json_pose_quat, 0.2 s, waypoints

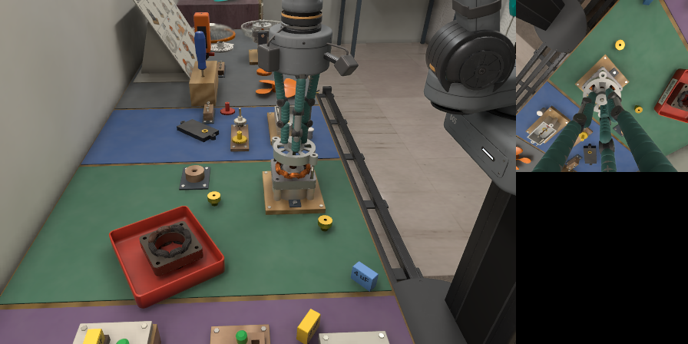R 476 20 126, 0 0 -100, 1 100 0, 23. Base. Camera 569 663 489, -3 -83 -56, -100 4 -1
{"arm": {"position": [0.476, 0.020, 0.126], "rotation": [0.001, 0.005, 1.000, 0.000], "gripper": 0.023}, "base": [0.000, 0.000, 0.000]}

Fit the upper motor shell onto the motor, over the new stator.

{"arm": {"position": [0.476, 0.020, 0.121], "rotation": [0.002, 0.005, 1.000, 0.000], "gripper": 0.016}}
